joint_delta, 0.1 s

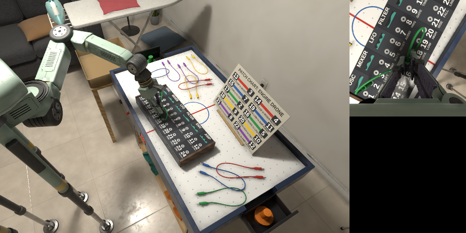R joints -46 104 88 123 76 60 4, 629 -212 855, 8 -39 -92, -98 -17 -1, 11. Torso joints 603. Base. Camera 154 -723 1660, 47 41 -78, 66 -75 0

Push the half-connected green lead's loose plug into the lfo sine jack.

R506494520499513498498490 T499 B500500500
